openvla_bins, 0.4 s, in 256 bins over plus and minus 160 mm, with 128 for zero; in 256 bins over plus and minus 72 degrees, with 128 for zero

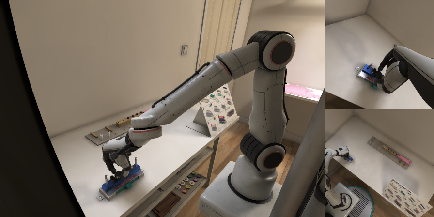R -177 254 741, -6 91 41, -76 -31 57, 0, tips 25 51 155, 26 77 157, 9 64 90, -15 61 80, -32 59 73. Base. Camera 1406, 7 -91 -41

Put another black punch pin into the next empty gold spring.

128 128 128 128 128 128 14 128 122 129 127 137 128 128 129 131 128 128 131 128 126 132 128 128 128
